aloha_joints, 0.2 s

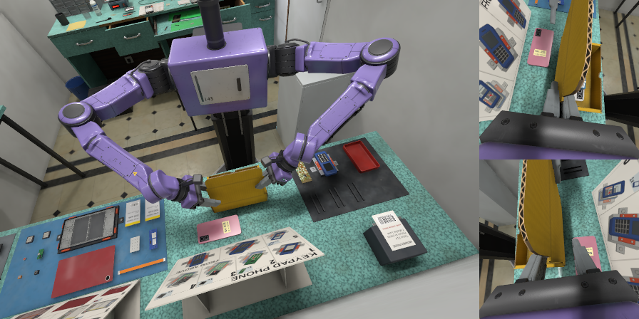R joints 99 47 71 101 113 64 -84, 476 -68 146, -15 62 -77, 97 23 0, 48. L joints 118 55 49 119 115 40 -56, 450 93 147, 8 -64 -77, -99 -12 0, 8. Torso joints 794. Base. Camera 806 66 821, -57 -4 -82, 7 99 -10
[2.062, 0.966, 0.862, 2.084, 2.011, 0.701, -0.972, 0.08, 1.721, 0.821, 1.238, 1.767, 1.976, 1.122, -1.461, 0.51, 0.794, 0.000, 0.000, 0.000]

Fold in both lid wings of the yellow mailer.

[2.063, 0.964, 0.861, 2.085, 2.009, 0.697, -0.967, 0.00, 1.720, 0.816, 1.239, 1.762, 1.977, 1.122, -1.462, 0.08, 0.795, 0.000, 0.000, 0.000]
